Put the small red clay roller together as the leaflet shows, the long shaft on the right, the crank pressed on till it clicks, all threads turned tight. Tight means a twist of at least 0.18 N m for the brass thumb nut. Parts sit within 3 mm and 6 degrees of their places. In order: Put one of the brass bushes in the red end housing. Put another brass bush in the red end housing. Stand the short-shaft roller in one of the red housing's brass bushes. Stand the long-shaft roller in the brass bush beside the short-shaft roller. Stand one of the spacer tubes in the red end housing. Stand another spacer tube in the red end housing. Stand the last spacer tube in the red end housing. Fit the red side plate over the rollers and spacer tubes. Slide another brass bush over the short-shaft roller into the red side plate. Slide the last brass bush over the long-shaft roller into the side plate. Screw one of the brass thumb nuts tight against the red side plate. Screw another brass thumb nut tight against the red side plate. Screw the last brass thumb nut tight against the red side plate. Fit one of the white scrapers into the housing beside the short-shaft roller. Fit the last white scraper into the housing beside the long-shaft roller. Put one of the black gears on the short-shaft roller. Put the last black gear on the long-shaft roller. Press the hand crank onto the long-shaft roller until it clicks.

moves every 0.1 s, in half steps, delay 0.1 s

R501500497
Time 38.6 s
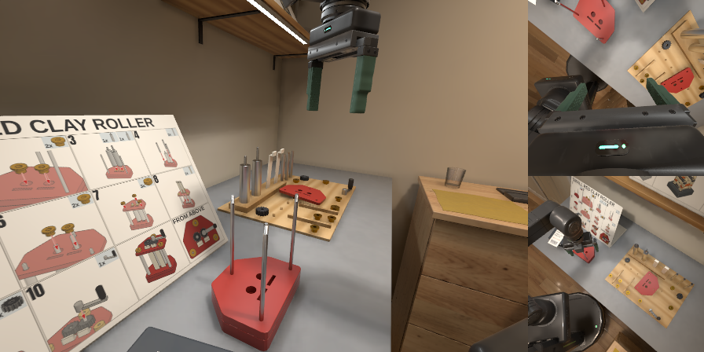C516 R526500354500600500464500593110e596418297

B497496494
B489488479
R502498503 B479477461
B472470448
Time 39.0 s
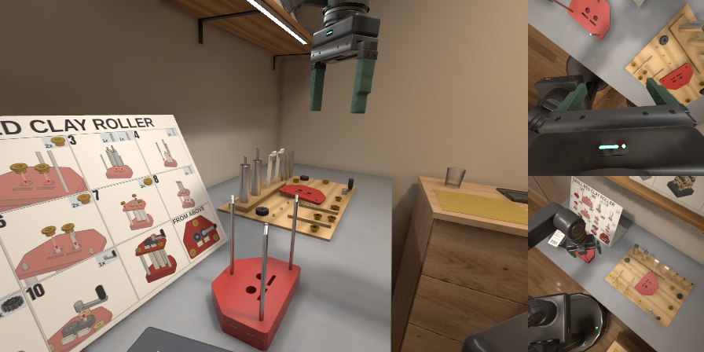C516 R530500361500600500468500595110e597418301

B470468444
B473471451
B482480465
B492491484
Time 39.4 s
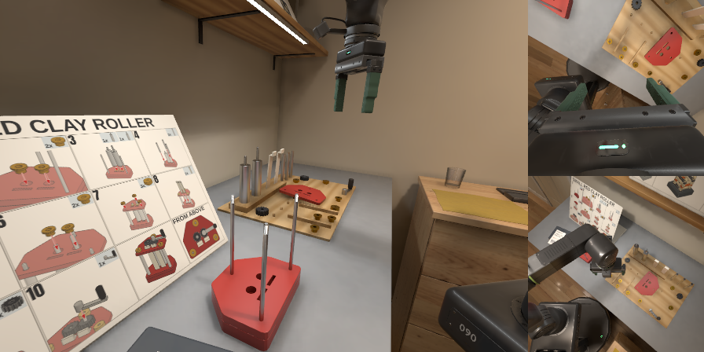C516 R548500391500600500483500598110e605418320

hold
R497500495 B501502503
R502500503 B505507511
B506509514
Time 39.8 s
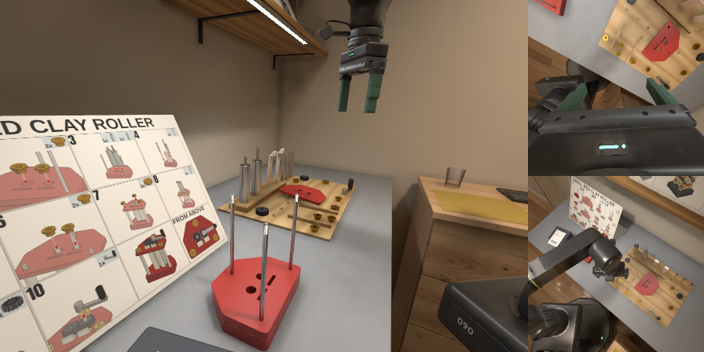C516 R549500392500600500484500599110e606418323

hold
hold
hold
hold
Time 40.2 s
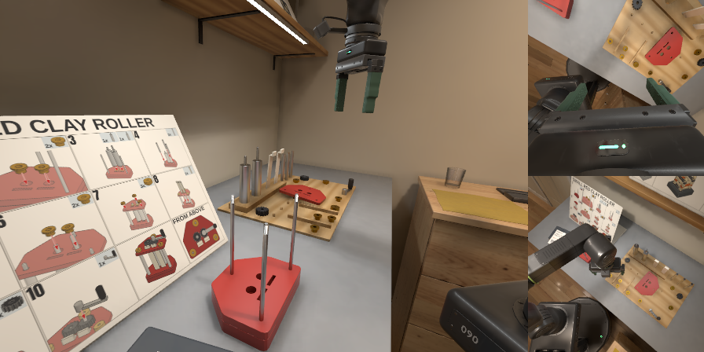C516 R547500388500600500481500598110e605418320

hold
hold
hold
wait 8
B501501502
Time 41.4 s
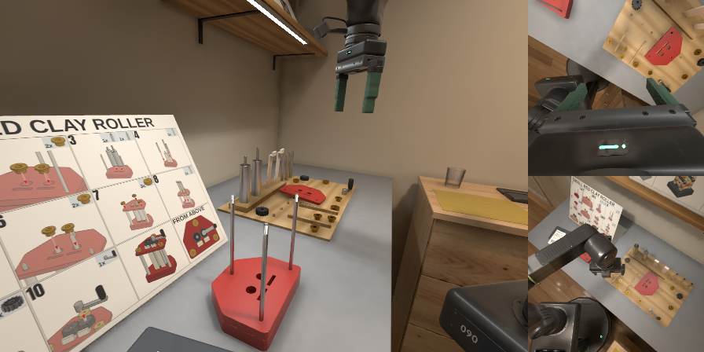C516 R547500388500600500481500598110e605418320

B502503505
B503504507
B503504506
R499500498 B500499499
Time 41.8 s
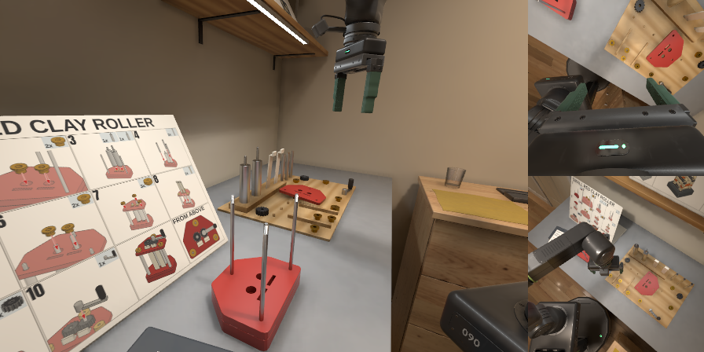C516 R545500386500600500480500598110e604418319

R490502499500502500500
R482504501500508500500
R467506496500518500500
R459510494500528500460
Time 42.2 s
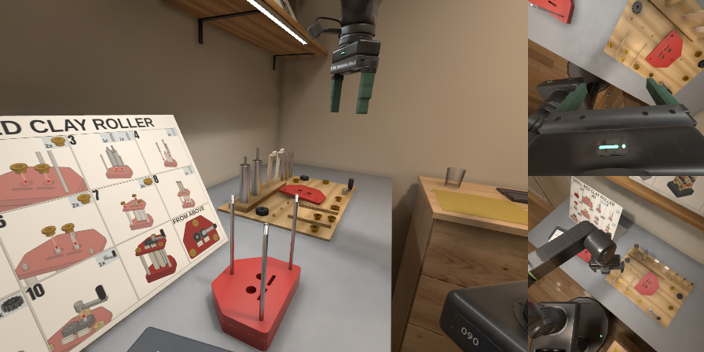C516 R542501387500600500485500599110e603419320

R461516497500534500460
R468524497501532502460
R480526498501524502500
R489524497500512500460
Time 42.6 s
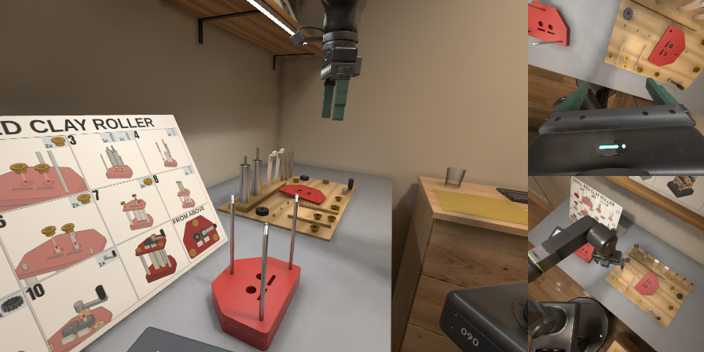C516 R534505386500600500508500600097e598419323

R496514498500504500460
R499504498500502500464
hold
hold
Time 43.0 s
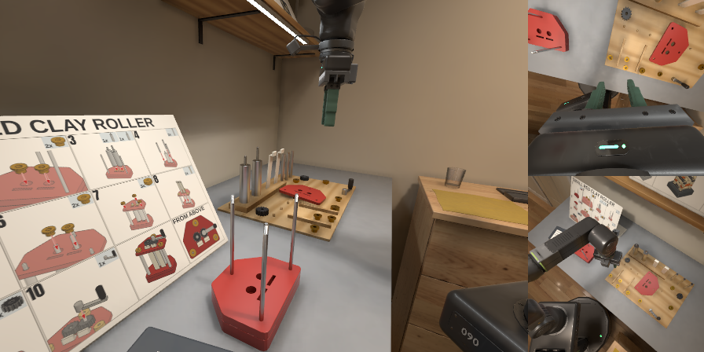C516 R534508386500600500512500599034e596420324

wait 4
R502498496
R504498495
hold
hold
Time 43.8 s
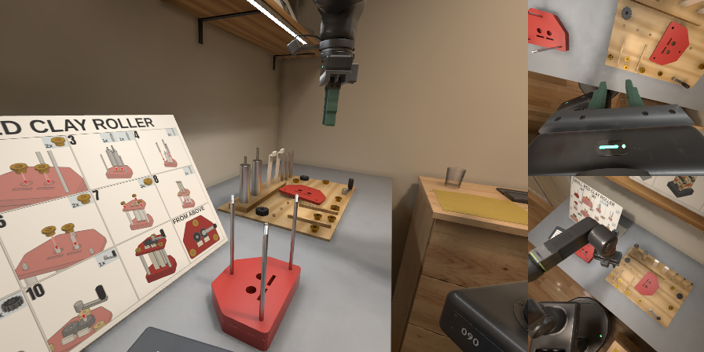C516 R534507386500600500512500599034e596420324

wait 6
R501508497501498502500
R500522496501496502500
R498544492500490500500
R497564490500482500500
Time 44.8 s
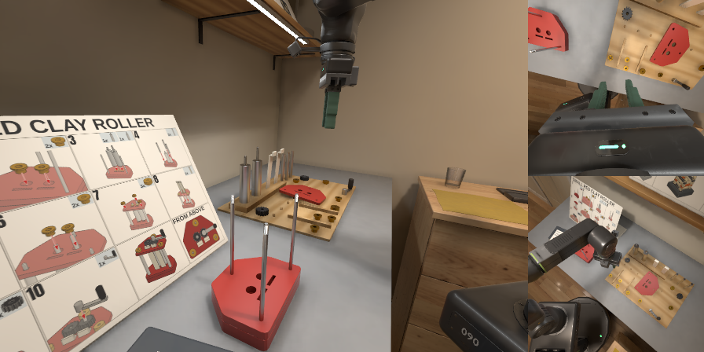C516 R534510385500600500510500599034e596420324

R495588487500472500500
R495604484500462500500
R495614484500454500500
R496614486501452502500
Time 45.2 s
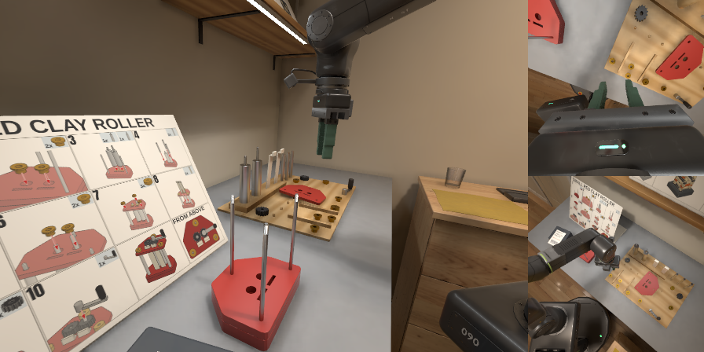C516 R533528383500600500490500600034e589422327

R495608487501458502500
R496598489500466500500
R498578492500478500500
R501558495501488502500
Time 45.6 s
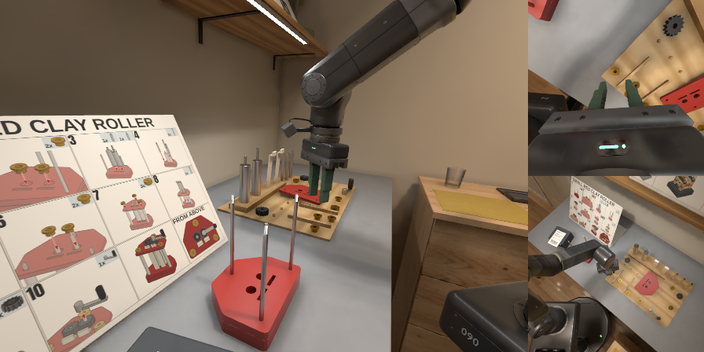C516 R531551381500600500460500592034e577427334

R502536496
R502518499
R502506499
hold
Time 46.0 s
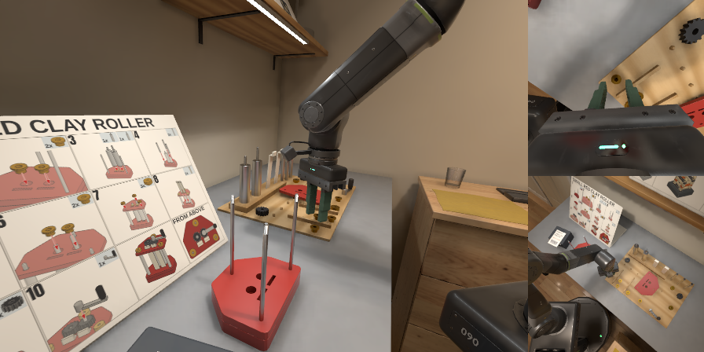C516 R531561380500600500455500589034e571430337

hold
hold
R499506498502500499500
R500514500
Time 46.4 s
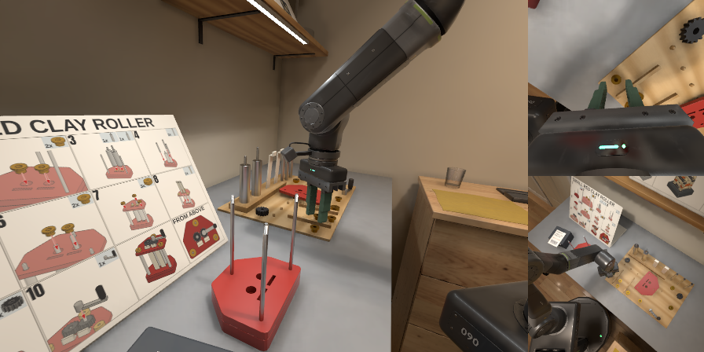C516 R531561380500600500455500589034e571430337

R502522499
R502526499
R501524497
R501516497500498500466
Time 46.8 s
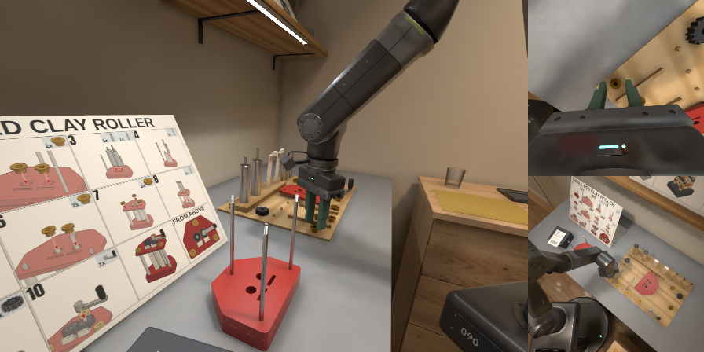C516 R531566380500600501455500589034e568432339

R502508499
R502502499500500500500
hold
hold
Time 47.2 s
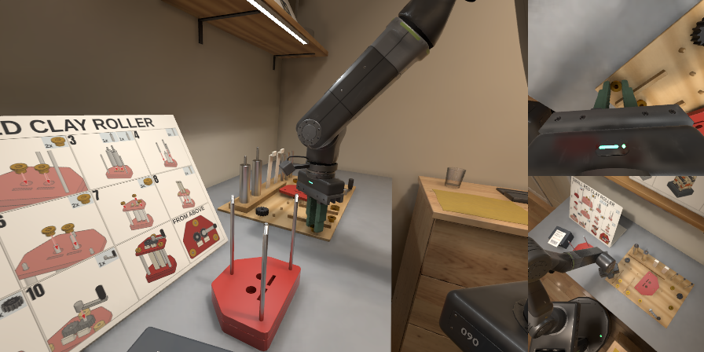C516 R531568380500600500455500589020e566433340

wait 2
R503488498
R500472496
R491454484500494500500
R479444471500484500500
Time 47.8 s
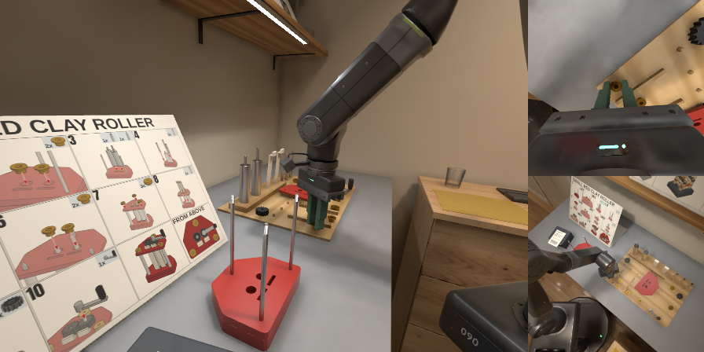C516 R531565380500600500455500589020e568432339

R457440446500470500500
R441442426500460500500
R430448411500452500500
R427454406499448498500
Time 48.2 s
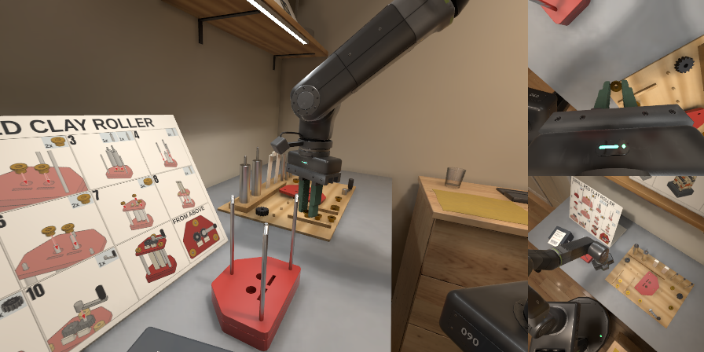C516 R523553370500600501438499578020e573427329

R426458404499448498500
R428462403498448501500
R438472402498448501500
R453486402498448501500
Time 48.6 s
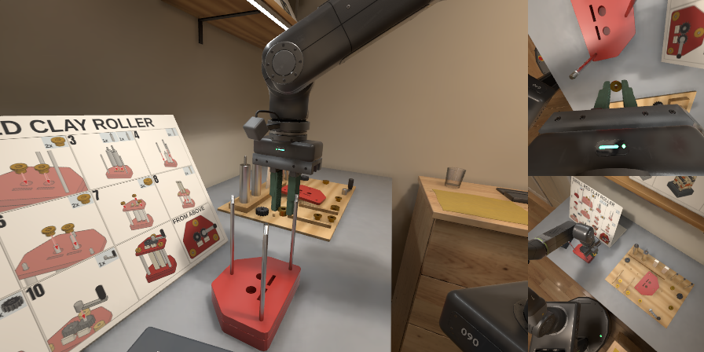C516 R507544349501600501413500549020e572426320

R468510405498450501500
R479530415498454501500
R486542439500464500500
R488544463498476501500
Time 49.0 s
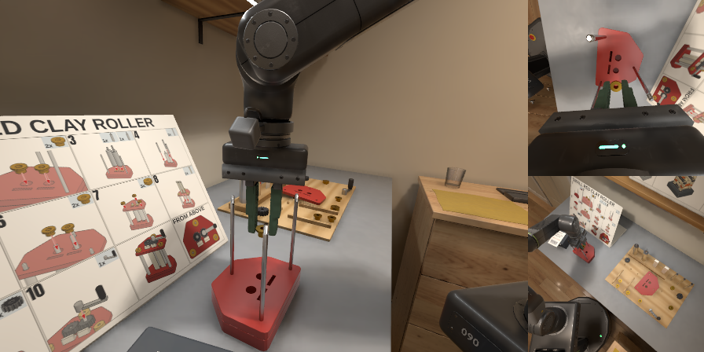C516 R499545329500600501401500514020e568428312

R491542480498484501500
R493538488498490501500
R494536494500494500500
R497536499
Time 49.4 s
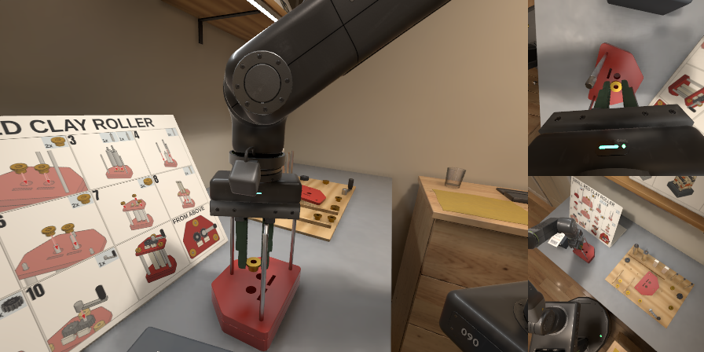C516 R497554324500600500400500500020e562431310

R500528500
R502516499
R504506500
hold
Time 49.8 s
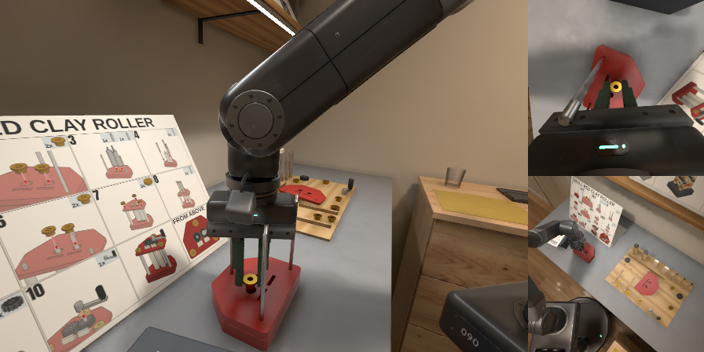C516 R496561323501600501400501499020e557434309

hold
hold
hold
hold
hold
R503498501
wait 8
R501500502499500503500
R501502502
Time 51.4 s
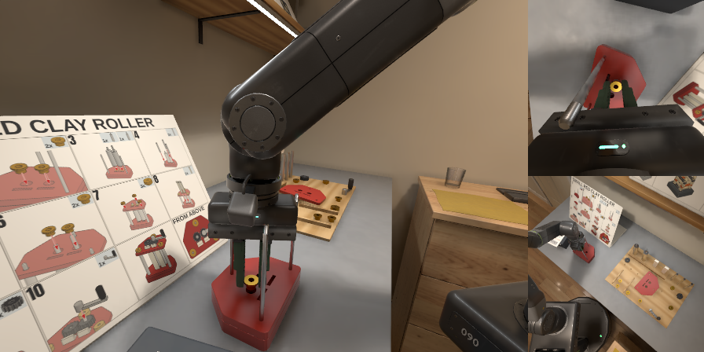C516 R496561324500600501400500499020e557434309

R503504501
R503506501
R502506499
R502506499
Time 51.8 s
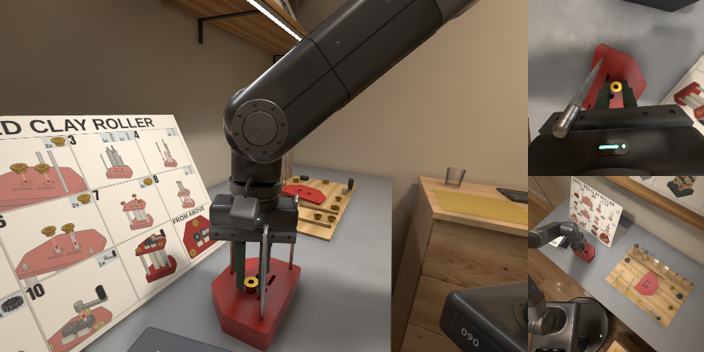C516 R496562324499600500400499499020e556434310

R502504499
hold
hold
R501500502
R501496502
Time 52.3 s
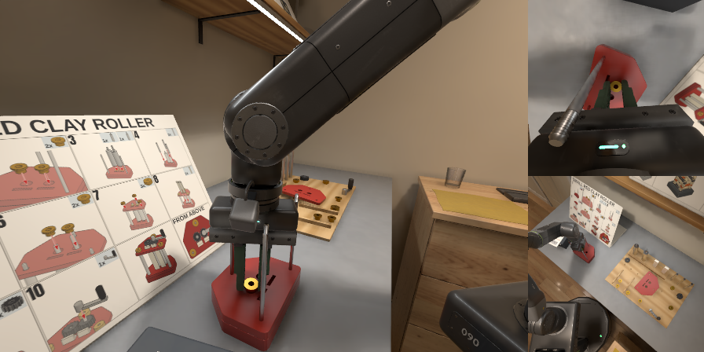C516 R496563324499600500400499499020e556434309

R503492501
R502490499
hold
hold
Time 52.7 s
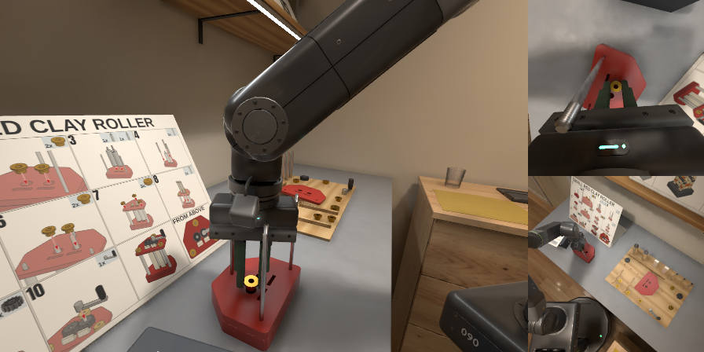C516 R496562324499600500400499499020e557434310

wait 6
R503500498489500497500
R503500498478500494500
R503502501481500495500
R503504501
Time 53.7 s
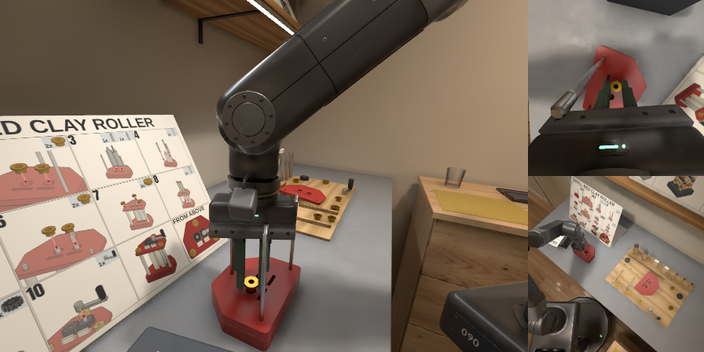C516 R496562324502600493400502499020e556435312

R503510501
R501510502
R502508503
R502506503
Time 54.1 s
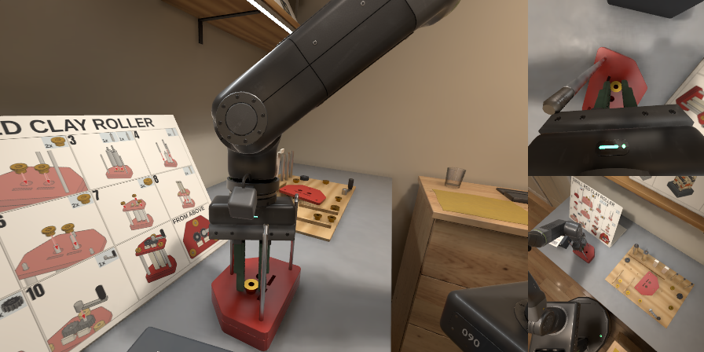C516 R496563323502600491400502498020e555435312

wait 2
R502502503
R502498503
R502494503
R502490503
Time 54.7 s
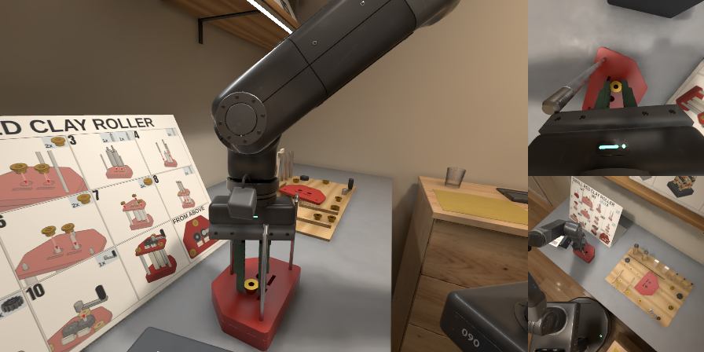C516 R496563323502600491400502498019e555435312

hold
hold
hold
hold
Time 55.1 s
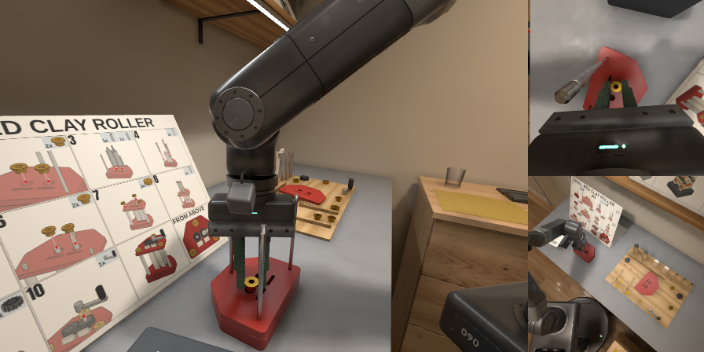C516 R496562323503600491400503498019e555435312

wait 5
R499500503497504502500
R497500502495508503500
R499504503
R502506503
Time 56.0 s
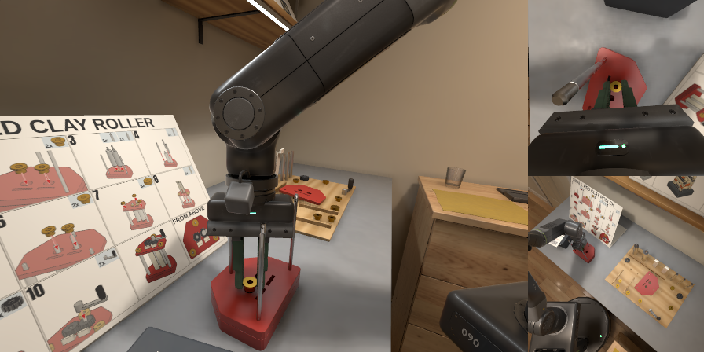C516 R496562323501600490400501501019e555435312

R504510502
R504510502
R504508502
hold
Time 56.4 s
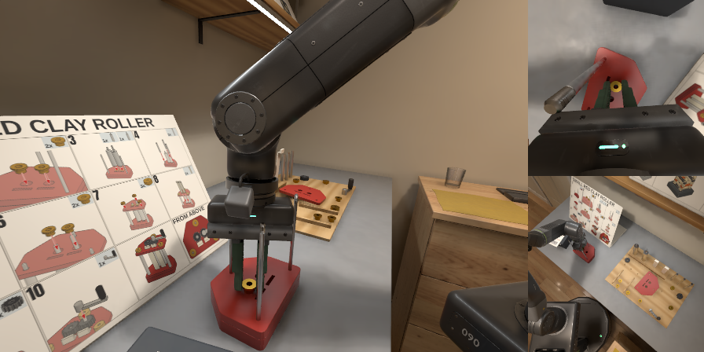C516 R496563323501600491400501501019e555435312

hold
R504502502
R504498502
R504494502
R504490502
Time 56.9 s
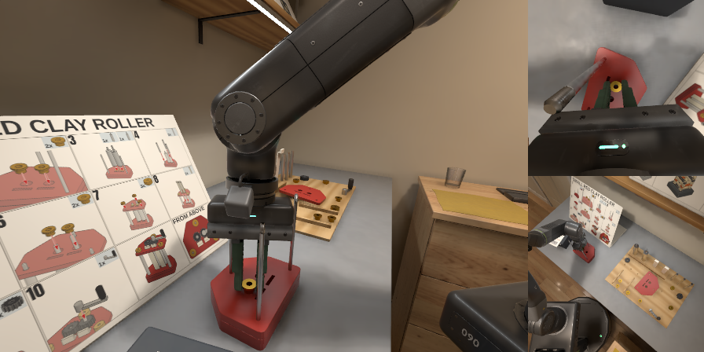C516 R496563323501600491400501501019e555435312

hold
hold
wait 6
R502496503500504500500
R500496504504504502500
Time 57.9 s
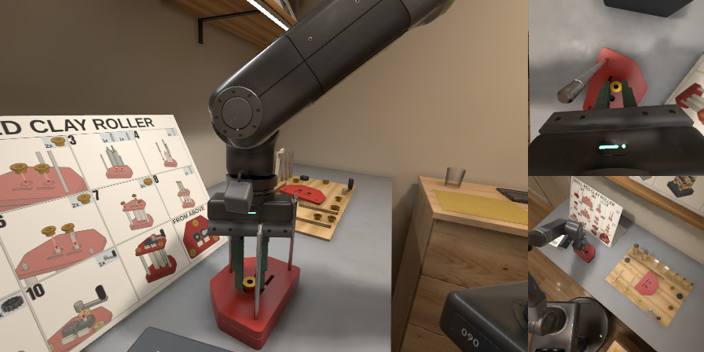C516 R496562323502599490400502501019e555435313

R498496504506504503500
R499496503508504502500
hold
R500498500
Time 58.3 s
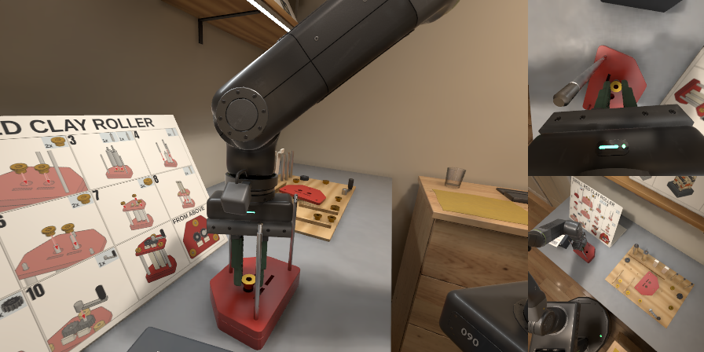C516 R495561324501600494400501504019e556434312

hold
hold
hold
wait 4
R504500500503500501500
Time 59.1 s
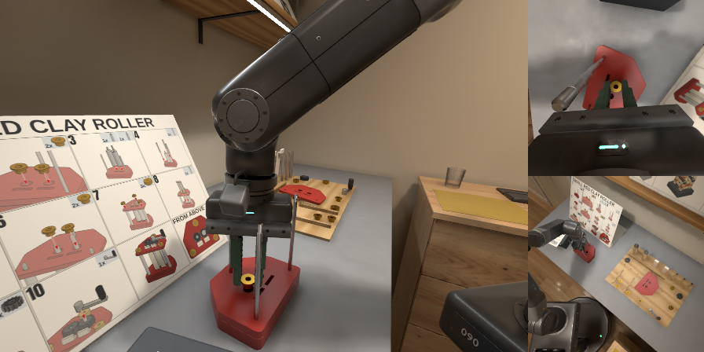C516 R495561324501600495400501504019e556434311

R504502500504500500500
R503504501
R503506501
R503506501501500502500
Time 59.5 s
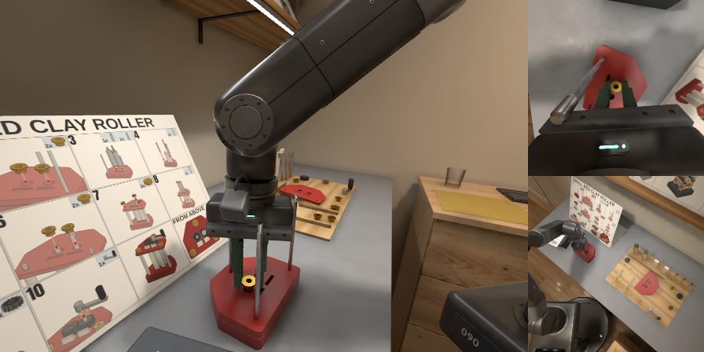C516 R495562324501600497400501504019e556435311

R502506499
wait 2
R502502499
R502498499
R502494499
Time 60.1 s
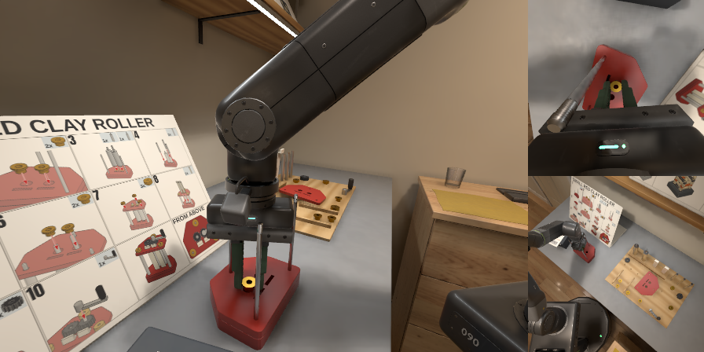C516 R495563324500600497400500504019e555435311

R502492499
hold
R501496502
hold
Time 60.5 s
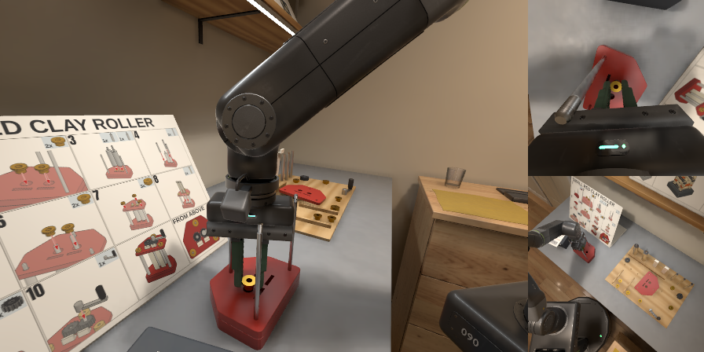C516 R495562324500600497400500504019e556434311

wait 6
R503500498
R502500496
R501502497
R502504499
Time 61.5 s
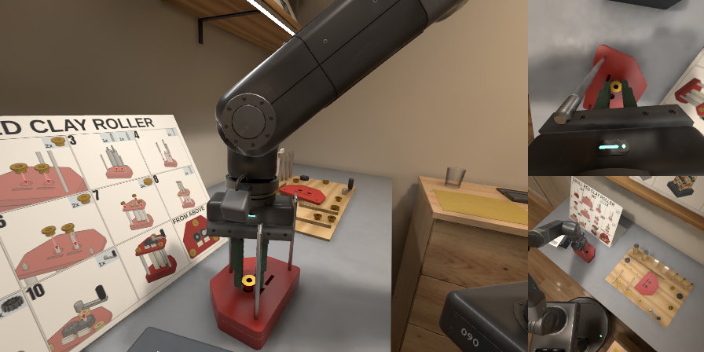C516 R495562324500600497400500504019e556434311

R503506501
R503506501
hold
hold
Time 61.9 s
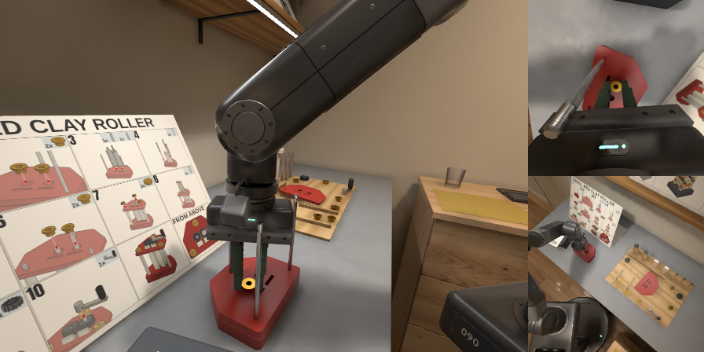C516 R495563324500600497400500504019e555435311

R502498499
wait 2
R503500501
R503502501500500500510
R503502501500500500509
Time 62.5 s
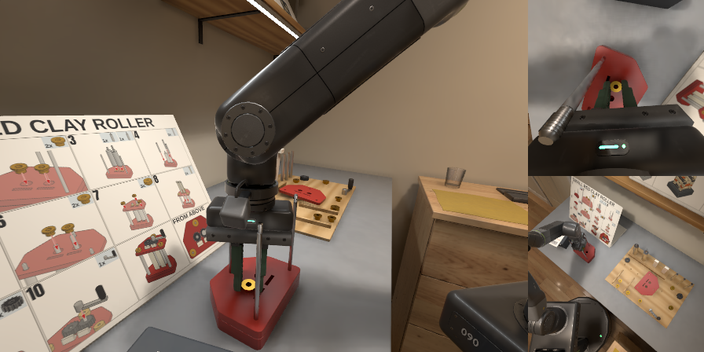C516 R495564324500600497400500504019e555435311

hold
R502500499
hold
hold
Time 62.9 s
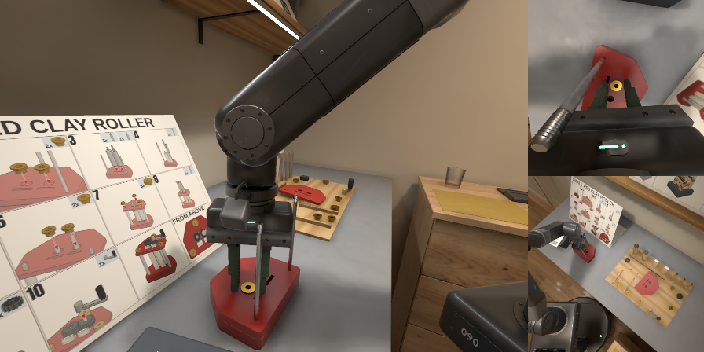C516 R495564324500600497400500504028e554435311

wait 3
R503486501
R500474500500502500500
R491462496500504500500
R482454492500508500500
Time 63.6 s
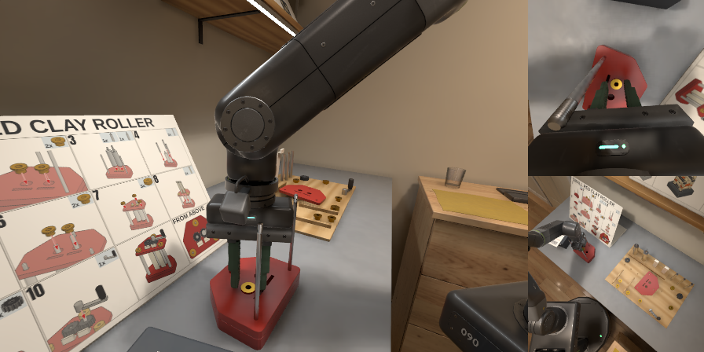C516 R495562324500600497400500505028e556434311

R489450488502518499500
R506446487502528499500
R536448491500542500500
R562452496500554500500
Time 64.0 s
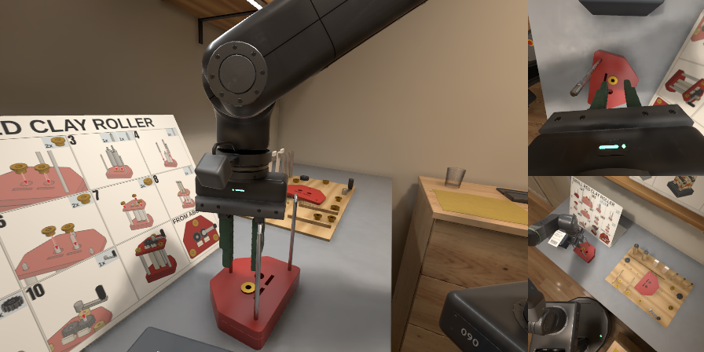C516 R493551322501600498402501518028e561431310

R585458504500564500500
R599466512502572499500
R600478530502576499500
R592490551500576500500
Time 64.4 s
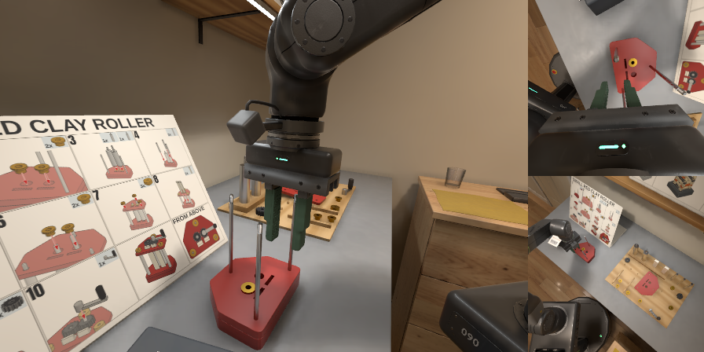C516 R510542323499600498420500560028e579423310

R576504576500576500500
R562512596502574499500
R550518610501574497500
R545520617501576497500
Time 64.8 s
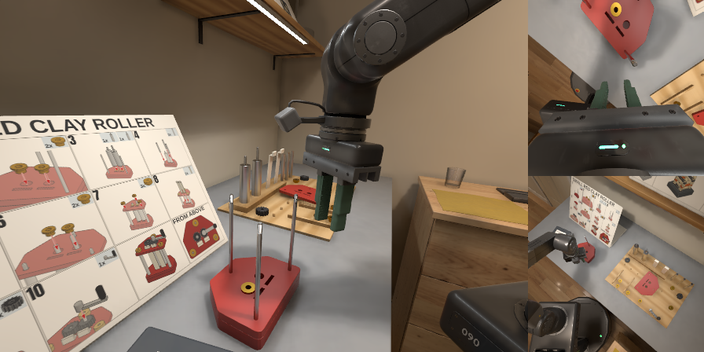C516 R527542338498600499464500593028e591420314

R541520622502576499500
R541520622502576499500
R541522622502576499500
R541524622501576497500
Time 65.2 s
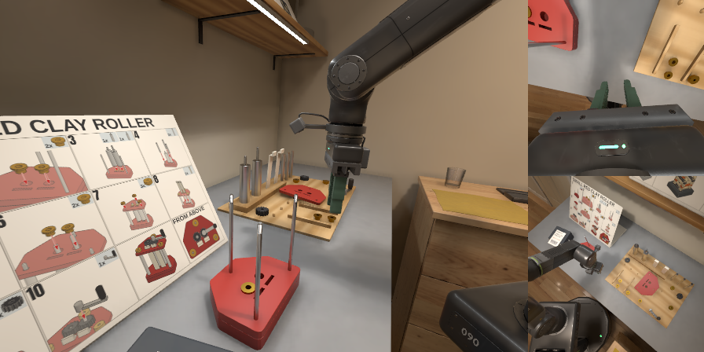C516 R536547363499600499520501598028e587422324

R539528616501572497500
R535534605502566499500
R526542577502548499500
R516544548502530499500
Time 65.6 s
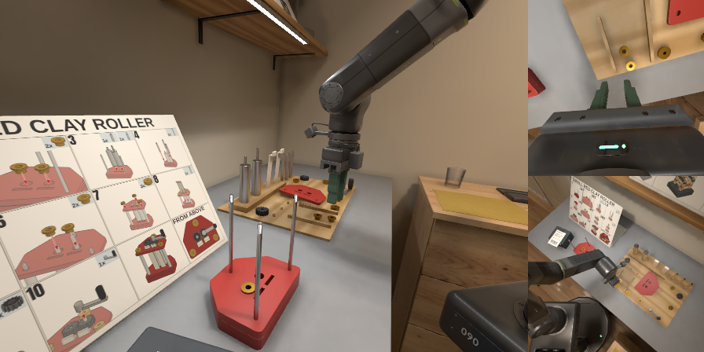C516 R544553388499600499568501574028e581426337

R507536524
R502522508502504499500
R500510500
hold
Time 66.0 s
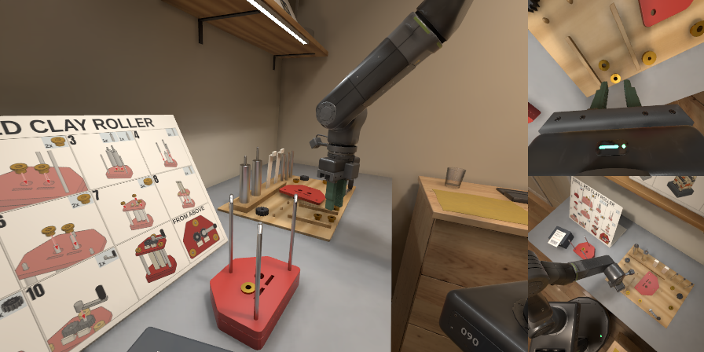C516 R546560395500600500577500564028e577430345

hold
R502500499
hold
R500506500
R499514498501498502500
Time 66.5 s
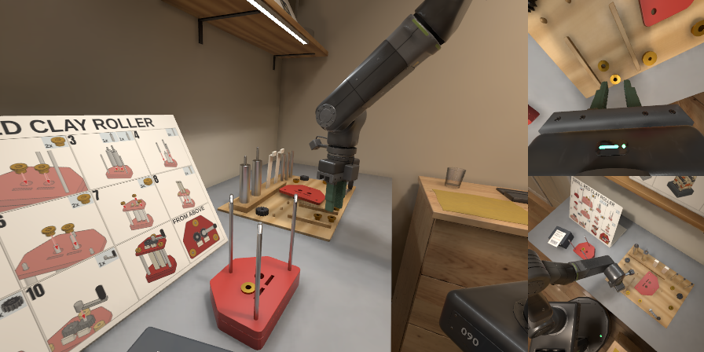C516 R546561395500600500577500564028e576430345

R499522498
R501526497
R502524499
R502516499500500500472
